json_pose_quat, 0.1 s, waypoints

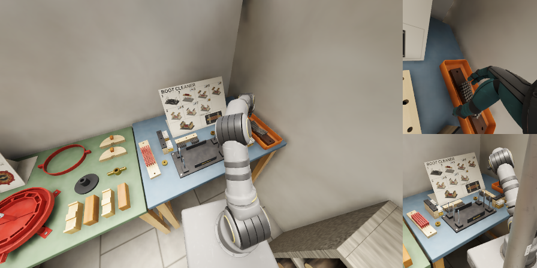R 562 -273 117, -4 -4 -100, 63 -78 0, 66, tips 13 0 104, 20 79 105, 5 79 105. Base. Camera 17 140 658, 66 -16 -74, -23 -97 0
{"arm": {"position": [0.562, -0.273, 0.117], "rotation": [0.011, 0.943, 0.331, -0.026], "gripper": 0.066, "thumb": [0.013, 0.000, 0.104], "index": [0.020, 0.079, 0.105], "middle": [0.005, 0.079, 0.105]}, "base": [0.000, 0.000, 0.000]}

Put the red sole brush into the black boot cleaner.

{"arm": {"position": [0.578, -0.191, 0.113], "rotation": [0.014, 0.867, 0.498, -0.018]}, "base": [0.001, 0.000, -0.001]}
